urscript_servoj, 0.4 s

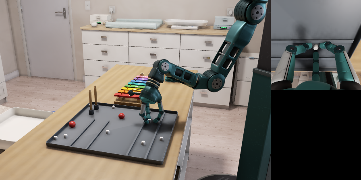R joints -73 19 97 20 -81 151, 179 445 800, 0 -1 -100, 25 -97 1, 26, tips 0 -21 153, 18 11 153, -19 11 152. Torso joints 625. Base. Camera -761 1054 1366, 81 -46 -35, -49 -87 0
servoj([-1.2694, 0.3343, 1.6880, 0.3526, -1.4209, 2.6424])
rq_move(210)
set_thumb([0.000, -0.021, 0.153])
set_index([0.018, 0.011, 0.153])
set_middle([-0.019, 0.011, 0.152])
set_torso([0.625])
set_base([0.000, 0.000, 0.0000])

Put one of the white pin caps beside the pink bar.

servoj([-1.2704, 0.3354, 1.6861, 0.3519, -1.4186, 2.6420])
rq_move(229)
set_thumb([0.000, -0.015, 0.153])
set_index([0.013, 0.008, 0.153])
set_middle([-0.015, 0.008, 0.153])
set_base([0.000, 0.000, 0.0002])
